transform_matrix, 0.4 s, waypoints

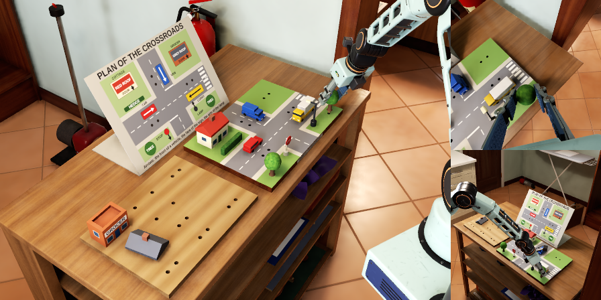R 658 -203 83, 47 -4 -88, -8 -100 0, 43. Camera -303 675 985, 66 -35 -66, -48 -88 -2
matrix: 0.882 -0.078 0.465 0.658 -0.068 -0.997 -0.038 -0.203 0.467 0.001 -0.884 0.083; gripper: 0.043

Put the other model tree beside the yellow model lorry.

matrix: 0.883 -0.087 0.461 0.659 -0.072 -0.996 -0.048 -0.201 0.463 0.009 -0.886 0.076; gripper: 0.033
